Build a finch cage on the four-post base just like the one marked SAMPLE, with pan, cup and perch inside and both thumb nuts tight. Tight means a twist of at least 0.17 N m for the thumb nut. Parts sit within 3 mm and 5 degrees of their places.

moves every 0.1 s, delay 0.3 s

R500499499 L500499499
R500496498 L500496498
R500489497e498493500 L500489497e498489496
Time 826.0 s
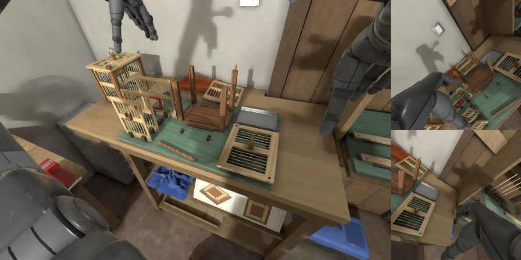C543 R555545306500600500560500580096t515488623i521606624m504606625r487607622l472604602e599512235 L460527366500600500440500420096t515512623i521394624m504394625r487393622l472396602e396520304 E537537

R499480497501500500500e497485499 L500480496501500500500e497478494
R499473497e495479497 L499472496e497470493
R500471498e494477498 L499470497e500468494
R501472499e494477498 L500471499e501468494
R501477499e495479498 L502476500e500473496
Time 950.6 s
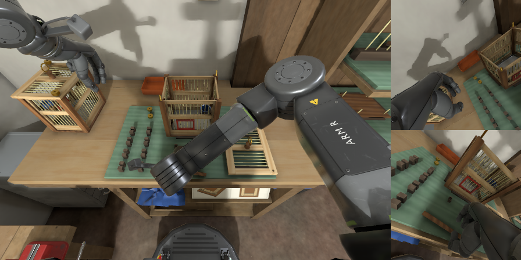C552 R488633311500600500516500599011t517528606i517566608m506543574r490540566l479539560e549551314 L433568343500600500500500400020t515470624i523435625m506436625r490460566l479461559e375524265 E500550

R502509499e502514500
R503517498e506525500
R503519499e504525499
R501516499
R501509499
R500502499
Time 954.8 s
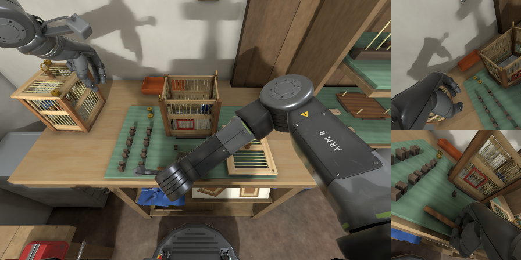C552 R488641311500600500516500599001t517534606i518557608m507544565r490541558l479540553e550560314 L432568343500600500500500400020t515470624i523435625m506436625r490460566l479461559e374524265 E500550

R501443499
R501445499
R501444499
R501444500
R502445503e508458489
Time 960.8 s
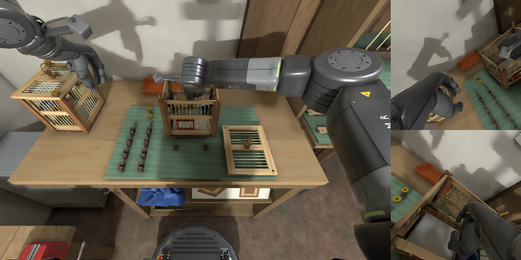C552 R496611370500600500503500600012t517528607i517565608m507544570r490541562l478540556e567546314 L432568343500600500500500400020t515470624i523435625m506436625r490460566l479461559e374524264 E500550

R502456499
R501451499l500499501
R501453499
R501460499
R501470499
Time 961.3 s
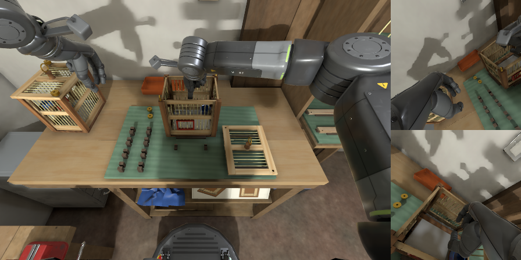C552 R496596370500600500503500600011t517528607i517566608m507544574r490541566l479540559e568540313 L432568343500600500500500400020t515470624i523435625m506436625r490460566l479461559e374524264 E500550

R501482499l501500500
R501491499
hold
hold
hold
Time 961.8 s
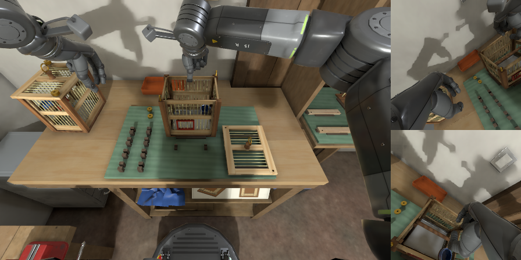C552 R496581370500600500503500600011t517528607i517566608m507544574r490540566l479539559e568532311 L432568343500600500500500400020t515470624i523435625m506436625r490460566l479461559e374524264 E500550

Rt500500501i500501502m499500501
Rt501494509i499509511m499501512
Rt501479517i500524517m498514535
Rt500469515i504533513m498537546
Rt498469507i505525505m501557536
Ri506512500m502547516
Rt498491498i504505498m502528502
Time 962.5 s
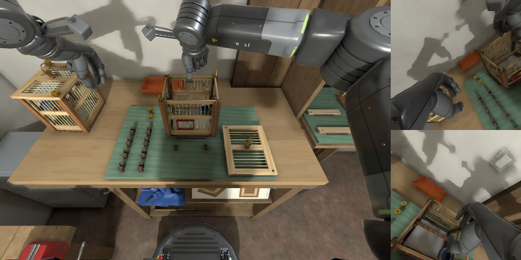C552 R496581370500600500503500600037t518514621i517584624m505549600r490541566l479539559e568531311 L432568343500600500500500400020t515470624i523435625m506436625r490460566l479461559e374524264 E500550

Ri502503499
hold
Rt499499500
hold
hold
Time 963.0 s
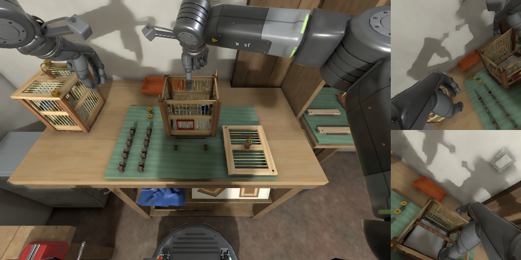C552 R496581370500600500503500600096t516489623i523603625m506606625r490541566l479539559e568531311 L432568343500600500500500400020t515470624i523435625m506436625r490460566l479461559e374524264 E500550

hold
R510500493500504500500t500505501i500495500m500494500
R519501487500509500500t500511501i500489500m500488500
R528502482501514500500t500511501i500490500m500488500
R532503478500517500500t500513500i500494498m500488500
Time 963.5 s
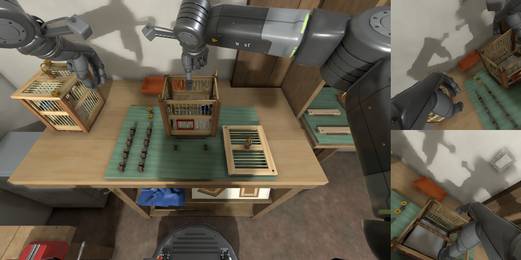C552 R496581370500600500504500600096t515488623i524604625m506606625r490541566l479539559e568531311 L432568343500600500500500400020t515470624i523435625m506436625r490460566l479461559e374524264 E500550

R534504476500518500500t500512500i500493499m500488500
R535504476500518500500t500512500i500488500m500488500
R535504477500518500500t500512500i500487500m500488500
R535504476499518500500t500511500i500488500m500488500
R535504476499518500500t500510500i500489500m500490500
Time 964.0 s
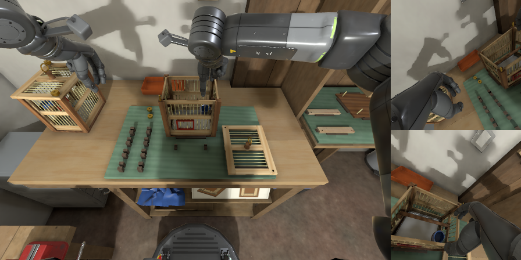C552 R511583360500600501531499595065t515507624i523588625m506586625r490541566l479539559e577530309 L432568343500600500500500400020t515470624i523435625m506436625r490460566l479461559e374524264 E500550

R535504476499519499500t500507500i500495500m500495500
R535504476499519499500t500502500i500496500m500497500
R534503477499518500500t500499500i500499500m500499500e516488488
R535504476500518500500t501504499i500497499m500497499r500500499l500500499e516478484
R535505476500518500500t500502500i501500500m500499500r500499500l500500501e516484485
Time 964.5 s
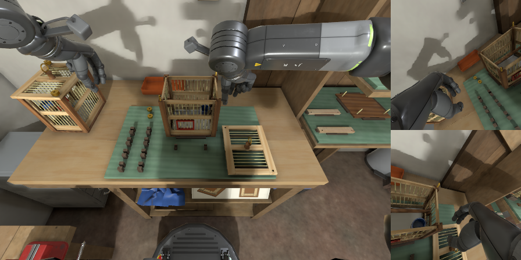C552 R530586347500600501563500578034t515522624i523572625m506571625r490541566l479539559e590529304 L432568343500600500500500400020t515470624i523435625m506436625r490460566l479461559e374524264 E500550

R533513477499517500500t500503500i500499500m500499500r500500499l501500500e515492488
R530523480499516500500t500506499i500497500m500498500r500500497l500500498e511497492
R522534486499511499500t500499500i500501500m500501500r500500501l500499500e506506499
R512540492500506499500i500501500r500500501l500500501
R505543496500503500500
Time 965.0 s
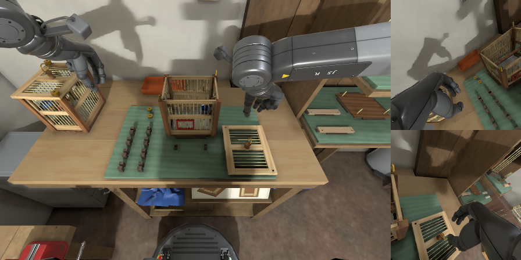C552 R546590337499600501582500557030t515524624i524570625m506569625r490540566l479539559e597523298 L432568343500600500500500400020t515470624i523435625m506436625r490460566l479461559e374524265 E500550

R502539498
R501531499
R500522499
R500510499500500500500
R501503499
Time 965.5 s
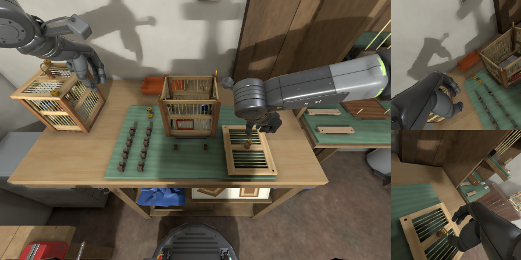C552 R550611334500600500587500550032t515523624i524570625m506570625r490540566l479539560e598531300 L432568343500600500500500400020t515470624i523435625m506436625r490460566l479461559e374524264 E500550

hold
hold
R500509499
R500520500
R500526500
R501525499
